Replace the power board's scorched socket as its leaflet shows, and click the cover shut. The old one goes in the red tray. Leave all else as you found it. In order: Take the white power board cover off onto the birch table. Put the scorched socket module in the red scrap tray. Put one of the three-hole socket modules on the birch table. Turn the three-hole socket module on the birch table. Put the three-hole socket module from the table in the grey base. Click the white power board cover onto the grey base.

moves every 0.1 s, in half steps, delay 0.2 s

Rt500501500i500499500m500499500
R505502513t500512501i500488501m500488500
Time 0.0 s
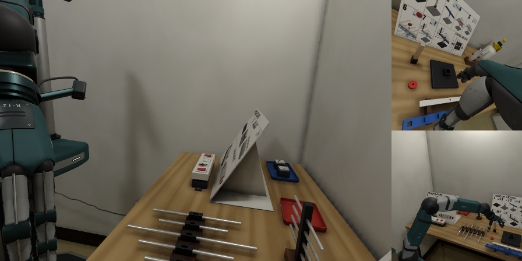C512 R455541304500600500562500421096t515488623i521606624m504606625e382464392

R511504533500496498500t500509501i500492501
R520508560500494498500t500507501i500494500m500495500
R530514585502492496500t500501500i500499500m500501500
R535516598504490496500t500508501i500495501m500498500
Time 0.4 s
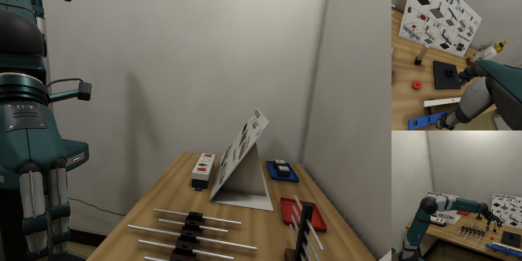C512 R456542309500600500563499422084t515497624i521596625m504596625e382463394

R537516602504488496500t500501500i500499500m500499500
R538516604502486496500t500509501i500494501m500496500
R540516606504486496500t500499500i500501500m500499500
R540516606504486496500t500507500i500496500m500497500
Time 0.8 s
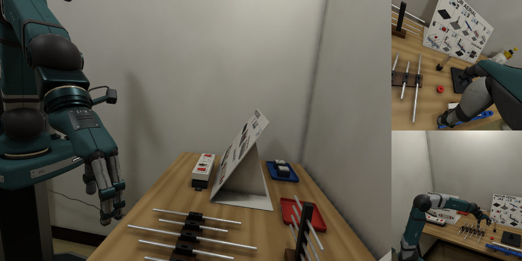C512 R463545329503600502569499428078t515502625i521593626m504595625e380459402

R540516604504486496500t500496499i500502499m500499500
R538516604504486496500
R540516606504486496500
R540516606504484496500
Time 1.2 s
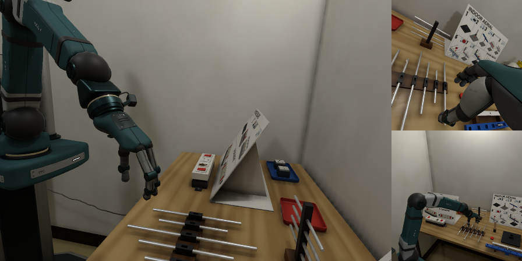C512 R471549351506600505576499436073t515504625i521591626m504593625e379457409

R540516606506484497500
R540516606506484497500
R540516608506484497500
R540516608506484497500
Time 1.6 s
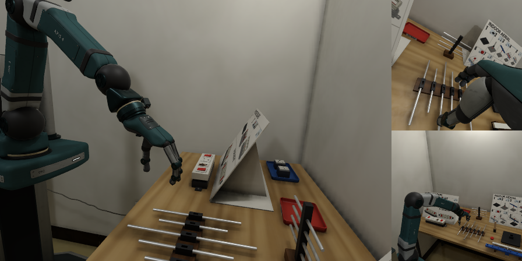C512 R479552373507599509583499445077t515501624i521593625m504593625e380457414

R538518608506484497500
R538518606506484499500
R540516606506484499500
R540516608506484497500
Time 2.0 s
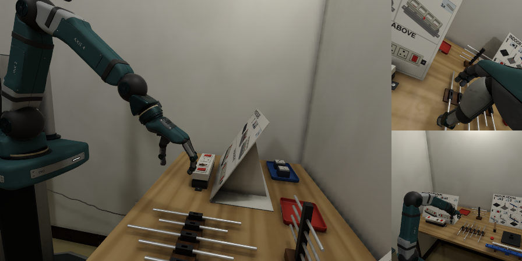C512 R487556395508599513589499455077t515501624i521593625m504593625e383457417

R538516608506484497500
R538516608506484499500
R538516606506486499500
R538516606506486499500
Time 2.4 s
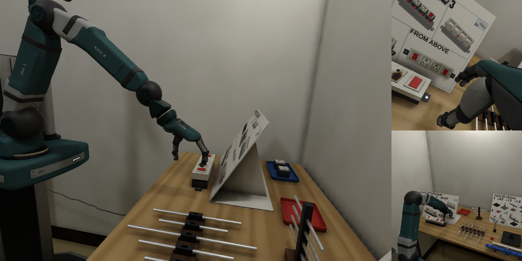C512 R494559415507598517594499465077t515501624i521593625m504593625e389459421

R538516606506486499500
R535514600506488499500
R532512589506490499500
R523510571504492498500
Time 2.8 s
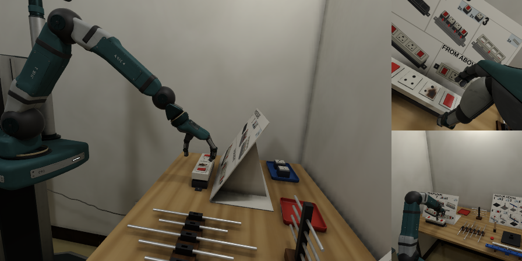C512 R503563439505597522597500476077t515501624i521593625m504593625e397463427

R517508550502494498500
R509504529
hold
hold
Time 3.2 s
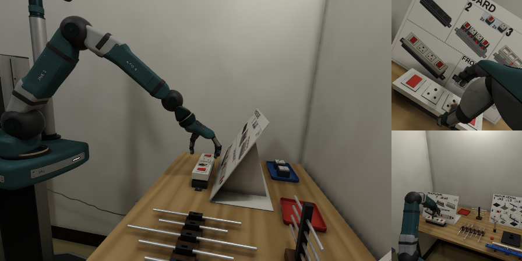C512 R507565452504597524598500481077t515501624i521593625m504593625e402466431

R500498502
R500500502500500500500
R502510502
R506526505502500500500
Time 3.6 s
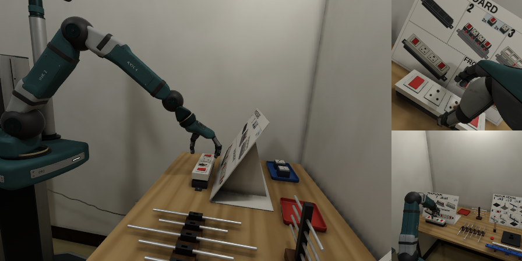C512 R508565453505597525598500481077t515501624i521593625m504593625e403466432

R507538507
R504542504
R502538500
R500532500
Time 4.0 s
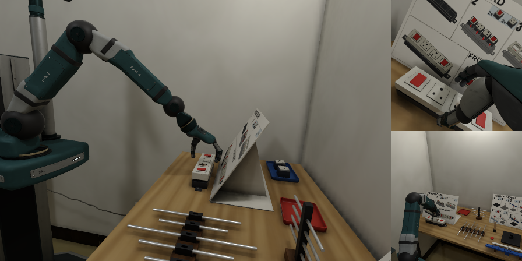C512 R509571454504597525598500481077t515501624i521593625m504593625e406468432

R500522500
hold
hold
Rt500502500i500498500m500499500
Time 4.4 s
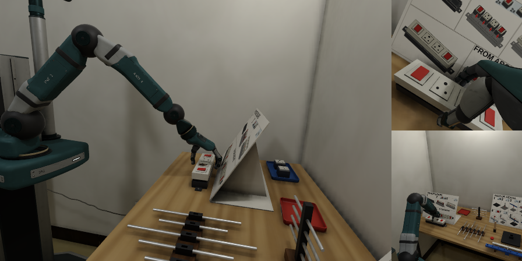C512 R509577454504597526598500481077t515501624i521593625m504593625e409471433

Rt500512500i500487500m500488500
Rt500512500
Rt500512500i500488500m500488500
Rt500511500i500493500m500489500
Rt500504500i500496500m500498500
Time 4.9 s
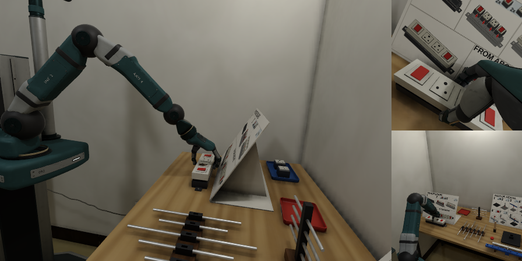C512 R509577454505597526598500481059t515510624i521583625m504584625e409471433

Rt501517498i500489499m500495498
Rt502530494i499481497m500491497
Rt502532493i499479496m500489497
Rt502533492i499476495m500486497
hold
Rt503533492
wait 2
R498496498
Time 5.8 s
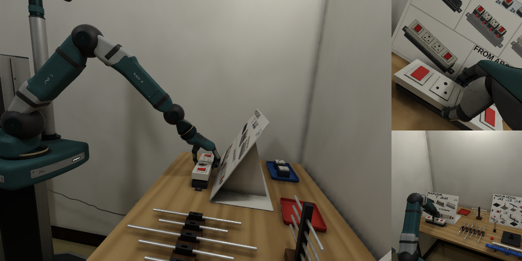C512 R509577454505597526598500481052t515514625i521580625m504581625e409471433

R500492498
R500486498
R500480498
R498466498
R498456500
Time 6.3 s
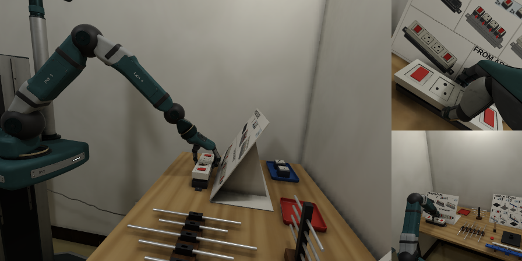C512 R509576454504597525598501481052t515514625i521580625m504581625e409471433

R486450499
R466452497
R438470494
R410492492
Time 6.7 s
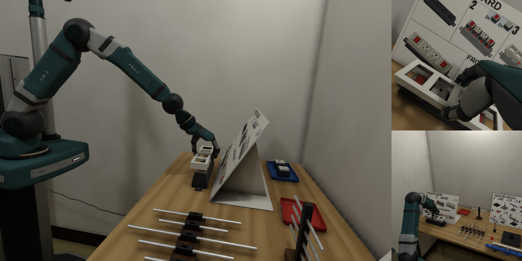C512 R507566454505597526598500481052t515514625i521580625m504581625e404467432

R398512490
R402526491500498500500
R426546493
R458570498
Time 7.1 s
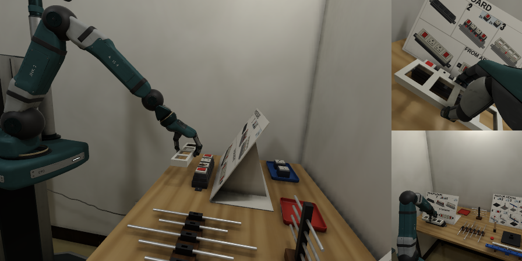C512 R488565452505596526598500481052t515514625i521580625m504580625e391460430

R484576500
R496564500
R500544500
R500530500t501532492i500478496m501488497
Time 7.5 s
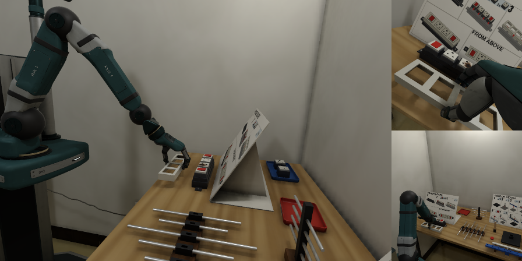C512 R480579451505597526598500482052t515514625i521580625m504580625e392460431

R500518500t500516498i500489499m500494499
Rt500499500i499500500m499500500
Rt501498500i500502500m500502500
Rt501496500i500504500m500504500
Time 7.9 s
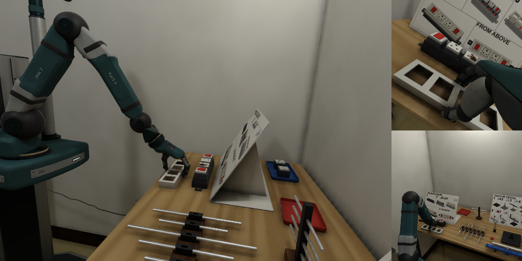C512 R480585452505597526598500482053t515513625i521580625m504581626e398463432

Rt500489500i500512500m500512500
Ri500510500m500509500
Rt500495500i500504500m500504500
hold
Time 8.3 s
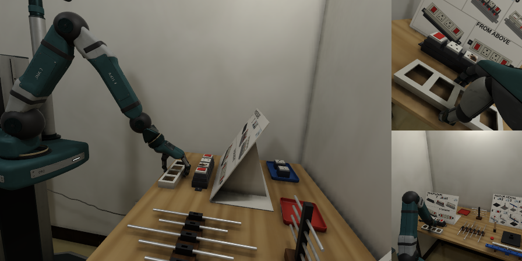C512 R480585452505597526598500482070t515505625i521589626m503589626e398463432

Rt500502500
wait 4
R500480500
R500456500
R504430498
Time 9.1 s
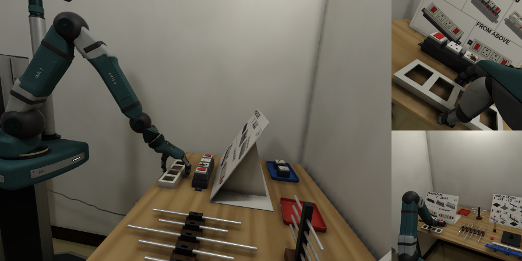C512 R480584451505597526598500482073t515503625i521591626m504591626e398463432

R514416497t500503500i500497500m501496500
R543426494498502500500
R571450491t500503500i500497500
R592478487496502502500t500505500i500498500
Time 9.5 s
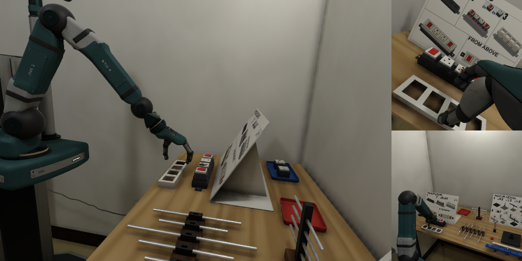C512 R482569451505597526598500482070t515504625i521589626m504589626e388459430

R594494487t500501500
R582510488496500500500t500506500i500496500m500497499
R563524490t500499500i501500500m500500499
R535538493
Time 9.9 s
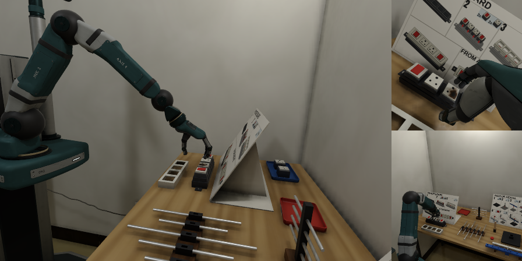C512 R501565449504597523598500481064t515508625i521586626m504587626e397463430

R513546495
R500540498
R500530500
R498516500
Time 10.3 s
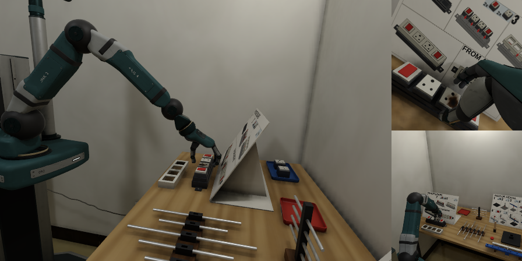C512 R508573448504597522598500481064t515507625i522586626m504587625e406469430

hold
hold
Rt500505500i500495500m500494501
Rt500511500i500489500m500488501
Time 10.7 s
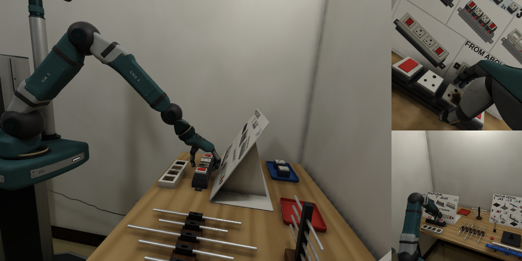C512 R507576448505597522598500481065t515507625i522586626m504587625e408470431

R500500500i500489500m500488501
Rt500510500i500489500m500489500
Rt500503500i500494500
Rt500499499i500498499m500498499
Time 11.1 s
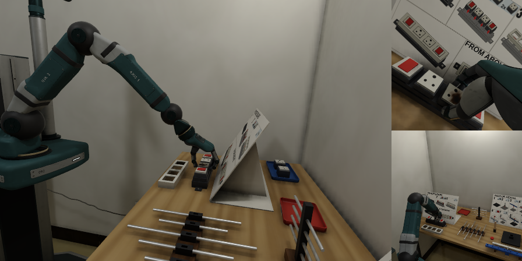C512 R507576448505597522598500481044t515517625i522576626m505575626e408470431

Rt500508498i499494498m500496498
Rt501518496i499489497m500494497
Rt502524495i499485497m500491498
hold
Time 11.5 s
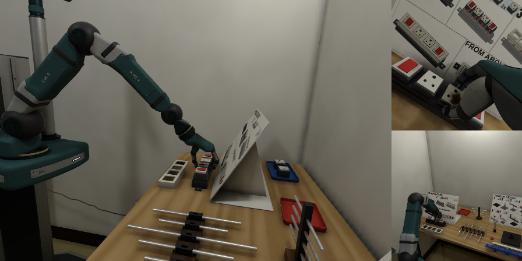C512 R508576448505597522598500481040t515518624i521573625m505573625e408470431

Ri500484497m500490498
Rm500490497
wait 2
R500488500
R500474500
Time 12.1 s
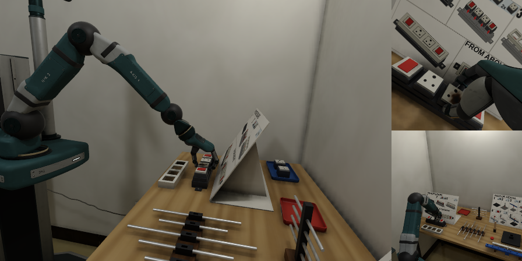C512 R507576448505597522598499481039t515519624i522573625m504573626e408470431

R498452500
R492442497500500504500
R465446491499502514500t501521495i499486497m500492498
R437460482498502526500
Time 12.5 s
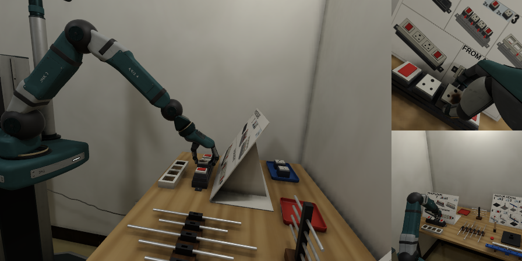C512 R507571448505597522598500481039t515519624i522572625m504573625e405468430

R424478479497502530500
R426494477497504530500
R443500483498504524500
R461500488498502518500
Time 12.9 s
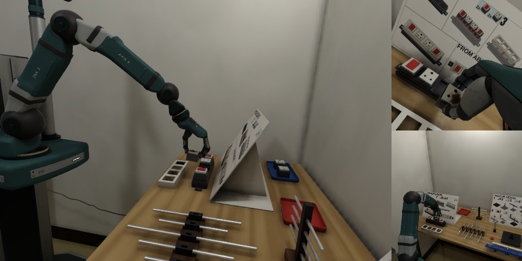C512 R495562444490597521597514480039t515519624i521572626m504573626e396462429

R480500494t502520496
hold
hold
hold
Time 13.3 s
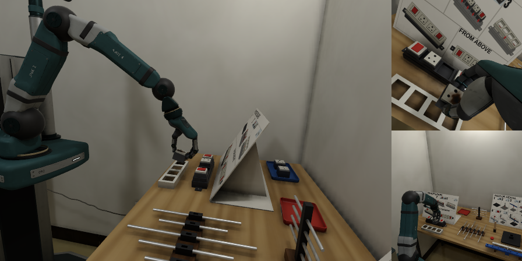C512 R486562442479596521594526478039t515519624i521572626m504573626e393461428

R500498498
R500490500e500492500
R500480500e500480500
R500470500e502468500
R500462500e502460500
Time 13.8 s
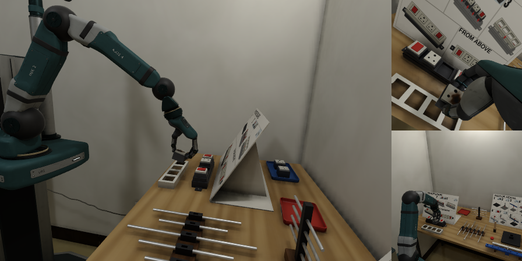C512 R486561442478595520594526478039t515519624i521572626m504573626e393460428

R500452500e498456500
R500446500e494456499
R500450500e496458500
R500456500e500458500
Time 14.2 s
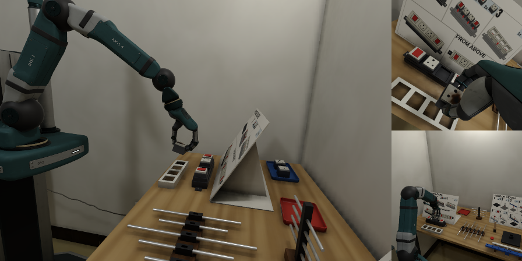C512 R486553442478595520594526478039t515519624i521572626m504573626e393452428

R500460500e502458500
R500458500e500458500
R500460500e500460500
R500458500e500460500
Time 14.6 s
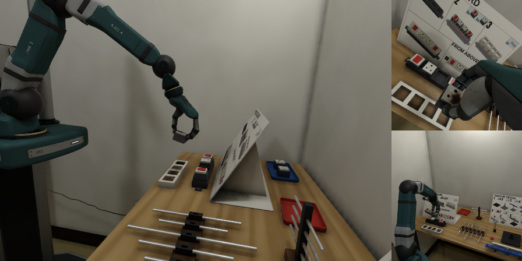C512 R486543442478595520594526478039t515519624i521572626m504573626e392443428

R500460500e500460500
R500460500e502460500
R498460500e500458500
R498456500e500458500
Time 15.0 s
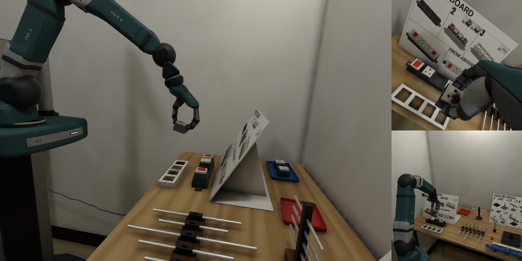C512 R486534442478595520594526478039t515519624i521572626m504573626e392434428

R500456500e500458500
R500458500e502458500
R500460500e502458500
R500458498e502458500
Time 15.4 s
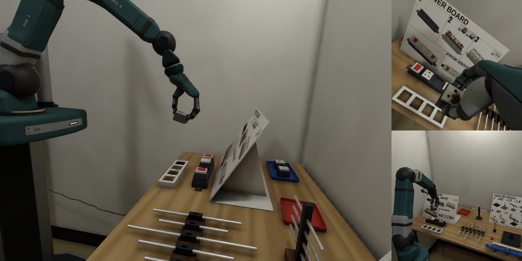C512 R486525442478595520594526478039t515519624i521572626m504573626e392425428

R500456498e500458500
R500456500e500458500
R500458500e500458500
R500460500t501520496i499487497m500493498e502458500
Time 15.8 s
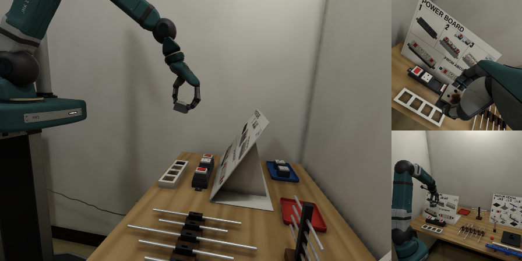C512 R486516441478595520594526478039t515519624i521572626m504573626e392416428

R500466500e504460500
R500474500e506466501
R500486500e504480500
hold
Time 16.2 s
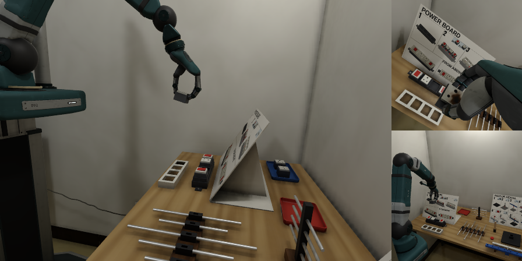C512 R486507442478595520594526478039t515519624i521572625m504573626e393407428

hold
hold
hold
hold
R500498500 B501500500
